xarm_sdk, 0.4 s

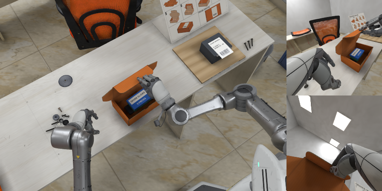R 694 53 212, 92 18 -34, 34 3 94, 0, tips 17 43 134, 18 55 136, 7 49 67, -11 46 60. L 637 306 145, -15 -40 -90, -94 34 0, 31, tips 13 -18 134, 16 -83 136, 7 -47 80, -11 -44 71. Base. Camera 120 373 1302, 41 -24 -88, -52 -86 -1
right.set_servo_cartesian([693.7, 53.3, 212.1, 109.7, -1.9, 100.2])
right.set_gripper_position(0)
right.move_thumb(17.3, 42.9, 133.9)
right.move_index(18.0, 55.3, 135.6)
right.move_middle(6.9, 49.0, 67.5)
right.move_ring(-10.6, 46.4, 60.5)
left.set_servo_cartesian([637.3, 305.7, 145.2, 179.8, -25.3, -109.9])
left.set_gripper_position(251)
left.move_thumb(13.2, -18.1, 134.2)
left.move_index(16.4, -83.2, 135.5)
left.move_middle(6.9, -46.7, 80.2)
left.move_ring(-10.7, -43.5, 71.3)
base.move(0.0, 0.0, 0.0)

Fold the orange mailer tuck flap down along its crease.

right.set_servo_cartesian([695.7, 54.1, 201.5, 107.8, -1.6, 100.3])
right.move_thumb(22.2, 79.0, 115.0)
right.move_index(25.9, 18.5, 113.7)
right.move_middle(6.9, 48.5, 67.7)
right.move_ring(-10.6, 45.8, 60.6)
left.set_servo_cartesian([637.8, 305.9, 145.0, 179.8, -25.3, -109.9])
left.set_gripper_position(254)
left.move_thumb(13.4, -18.6, 134.1)
left.move_index(16.5, -83.5, 135.5)
left.move_middle(6.9, -46.9, 79.7)
left.move_ring(-10.7, -43.6, 70.6)
base.move(0.0, 0.1, 0.0)
